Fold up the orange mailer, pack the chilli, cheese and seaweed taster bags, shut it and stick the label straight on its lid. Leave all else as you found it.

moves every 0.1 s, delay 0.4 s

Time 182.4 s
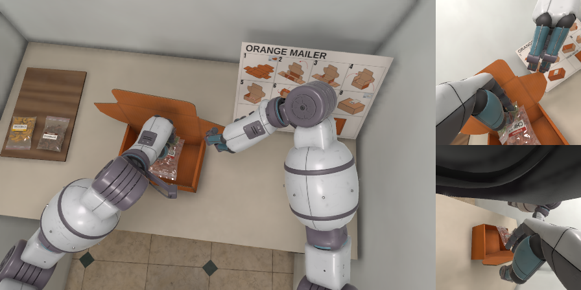C572 R507689322469584544418500443044t521526653i530590655m506590654e561692220 L466702317504598520481521404002t520455653i530434655m506432654e377721236

hold
hold
hold
L502517503
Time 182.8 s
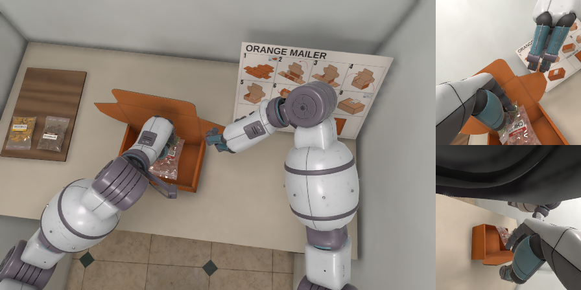C572 R507689322469584544418500443044t521526653i530590655m506590654e561692220 L466703317504598520481521404002t520455653i530434655m506432654e377721236

L503534506
L503543507
L502540508
L502540505e494513487
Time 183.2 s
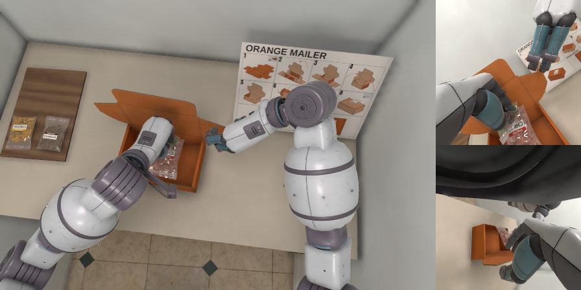C572 R507689322469584544418500443044t521526653i530590655m506590654e561692220 L466703317504598520481521404002t520455653i530434655m506432654e377721236

L502540503e493513487
L501539503e495514486
L500540502e496514486
L500533501e496511488
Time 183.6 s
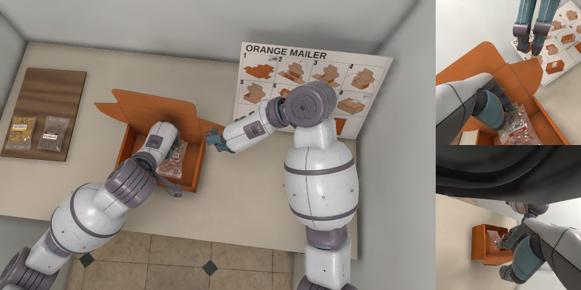C572 R507689322469584544418500443044t521526653i530590655m506590654e561692220 L467719320504598520481520404002t520455653i530434655m506432654e376728231

L500524501e497508491
L500512501
hold
hold
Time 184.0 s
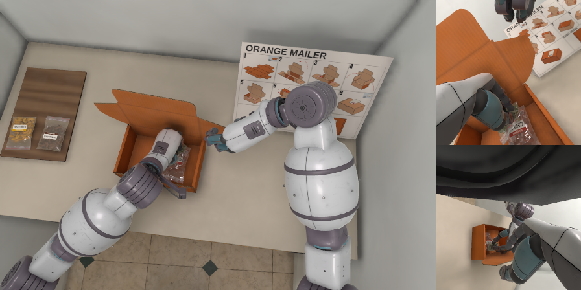C572 R507689322469584544418500443044t521526653i530590655m506590654e561692220 L468737321504598520481520404002t520455653i530434655m506432654e373734225

L499501500
hold
hold
L500501499t502495498i499500499m500497500
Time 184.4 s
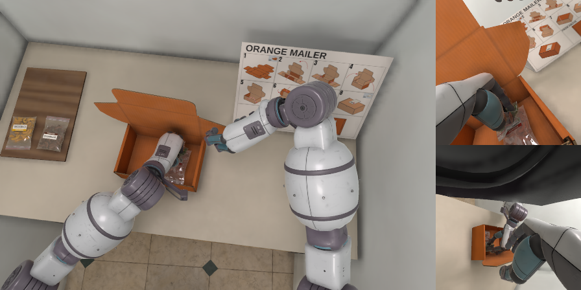C572 R507688322469584545418500443044t521526653i530590655m506590654e561692220 L468743322504598520481521404002t520455653i530434655m506432654e373736223

L500501497t502513500i500483501m500484501
L500500497t501526500i500474500m500478500
L499500498t500528500i500470499m500473500
L499500498t500525500i500478499m500478499
